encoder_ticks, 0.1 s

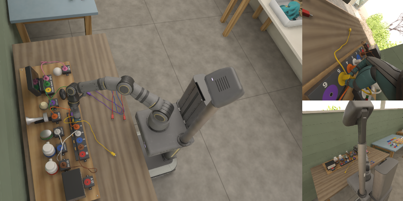R joints 44 63 27 60 11 71 -133, 544 -165 70, 24 -4 -97, -9 99 -6, 3, tips 12 28 105, 14 49 105, 5 38 56. Torso joints 580. Base. Camera 539 504 1556, -29 -40 -87, -93 31 17
2546,2763,2357,2725,2172,2852,536,3,12,28,105,14,49,105,5,38,56,580,0,0,2048

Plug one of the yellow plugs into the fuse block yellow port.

2547,2786,2359,2701,2177,2868,532,0,16,59,89,19,19,88,5,38,54,580,0,0,2048
